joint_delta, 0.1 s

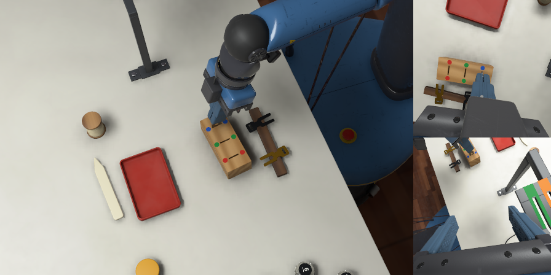R joints -20 3 108 25 -95 124, 445 14 212, 8 48 -87, 99 -15 1, 94. L joints 9 -4 95 0 -74 1, 468 276 80, 29 5 -96, 17 -99 0, 1. Torso joints 845. Camera 570 835 1223, -6 -41 -91, -96 28 -7

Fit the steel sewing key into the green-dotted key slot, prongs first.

L500499524500477500499
